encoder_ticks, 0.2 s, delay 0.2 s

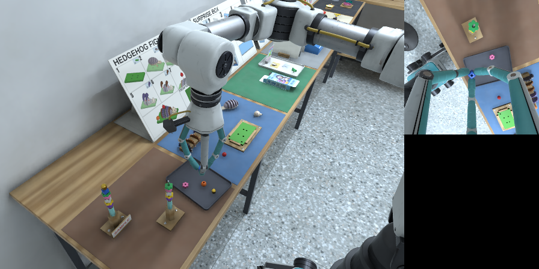R joints 95 22 -85 98 -90 95 -42, 474 31 154, 1 0 -100, 46 -89 0, 11, tips 0 -11 199, 10 6 200, -11 7 199. Torso joints 287. Camera 301 448 671, 29 -68 -67, -91 -42 4
3129,2302,1082,3165,1025,3129,1573,11,0,-11,199,10,6,200,-11,7,199,287

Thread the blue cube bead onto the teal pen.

3175,2195,1103,3005,1054,3166,1525,0,0,-8,198,7,5,199,-8,4,198,287
